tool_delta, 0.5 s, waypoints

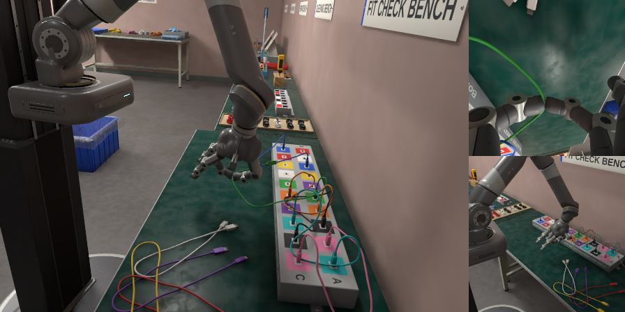R 18 442 881, -12 92 37, -96 -20 19, 0, tips 0 -15 158, 30 96 175, 0 6 161, -30 99 175. Base. Camera 1280, 2 39 92, 100 -6 0

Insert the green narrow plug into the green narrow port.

R519517493500500500500t500506496i500498501m500490494r500496501 B500500500
